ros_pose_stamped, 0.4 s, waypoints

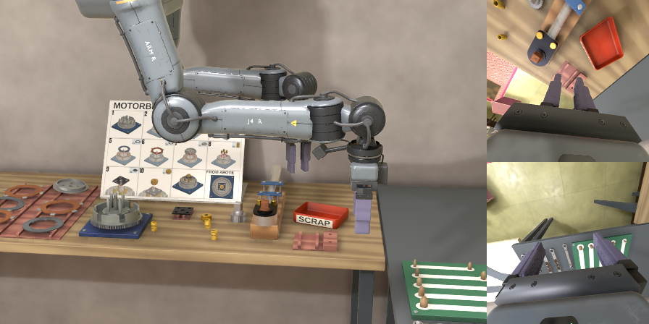R 505 -243 217, 0 0 -100, 0 100 0, 94. L 362 195 184, 0 0 -100, 90 44 0, 27. Base. Camera 425 -1711 775, -10 95 -29, 99 11 0
right_pose: {position: {x: 0.5050, y: -0.2435, z: 0.2169}, orientation: {x: 0.000, y: -1.000, z: 0.000, w: 0.000}}
right_gripper: {position: 0.0940}
left_pose: {position: {x: 0.3617, y: 0.1946, z: 0.1842}, orientation: {x: -0.528, y: -0.849, z: 0.000, w: 0.000}}
left_gripper: {position: 0.0269}
base: {forward: 0.0000, left: 0.0000, turn_left: 0.000}

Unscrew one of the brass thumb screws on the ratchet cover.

right_pose: {position: {x: 0.5050, y: -0.2434, z: 0.2169}, orientation: {x: 0.000, y: -1.000, z: 0.000, w: 0.000}}
left_pose: {position: {x: 0.3268, y: 0.2061, z: 0.1479}, orientation: {x: -0.847, y: -0.531, z: 0.001, w: 0.001}}
base: {forward: -0.0002, left: 0.0001, turn_left: 0.000}
